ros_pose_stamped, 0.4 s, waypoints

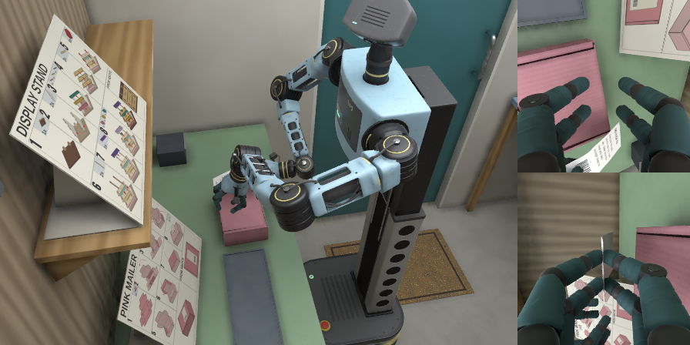R 431 -119 971, 97 -16 -16, -16 2 -99, 0, tips 19 -6 130, 19 5 130, -19 5 131, -19 -6 131. L 497 8 977, 34 -5 -94, 93 -13 34, 30, tips 18 23 131, 19 -23 131, -19 -23 131, -19 23 131. Base. Camera 515 973 2068, -9 -70 -70, -99 15 -2
right_pose: {position: {x: 0.4311, y: -0.1185, z: 0.9714}, orientation: {x: -0.495, y: 0.580, z: -0.495, w: 0.417}}
right_gripper: {position: 0.0000}
right_thumb: {thumb_x: 0.0186, thumb_y: -0.0065, thumb_z: 0.1301}
right_index: {index_x: 0.0186, index_y: 0.0050, index_z: 0.1304}
right_middle: {middle_x: -0.0186, middle_y: 0.0051, middle_z: 0.1309}
right_ring: {ring_x: -0.0186, ring_y: -0.0062, ring_z: 0.1308}
left_pose: {position: {x: 0.4968, y: 0.0084, z: 0.9771}, orientation: {x: 0.743, y: 0.646, z: 0.114, w: 0.132}}
left_gripper: {position: 0.0300}
left_thumb: {thumb_x: 0.0185, thumb_y: 0.0231, thumb_z: 0.1313}
left_index: {index_x: 0.0186, index_y: -0.0231, index_z: 0.1308}
left_middle: {middle_x: -0.0186, middle_y: -0.0229, middle_z: 0.1311}
left_ring: {ring_x: -0.0186, ring_y: 0.0228, ring_z: 0.1311}
base: {forward: 0.0000, left: 0.0000, turn_left: 0.000}

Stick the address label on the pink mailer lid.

right_pose: {position: {x: 0.4115, y: -0.0776, z: 0.9514}, orientation: {x: -0.510, y: 0.587, z: -0.476, w: 0.411}}
right_thumb: {thumb_x: 0.0186, thumb_y: 0.0015, thumb_z: 0.1263}
right_index: {index_x: 0.0186, index_y: -0.0099, index_z: 0.1227}
right_middle: {middle_x: -0.0186, middle_y: -0.0096, middle_z: 0.1229}
right_ring: {ring_x: -0.0186, ring_y: 0.0095, ring_z: 0.1227}
left_pose: {position: {x: 0.4993, y: -0.0058, z: 0.9716}, orientation: {x: 0.743, y: 0.646, z: 0.114, w: 0.132}}
left_gripper: {position: 0.0301}
left_thumb: {thumb_x: 0.0185, thumb_y: 0.0227, thumb_z: 0.1315}
left_index: {index_x: 0.0186, index_y: -0.0234, index_z: 0.1312}
left_middle: {middle_x: -0.0186, middle_y: -0.0228, middle_z: 0.1313}
left_ring: {ring_x: -0.0186, ring_y: 0.0230, ring_z: 0.1312}
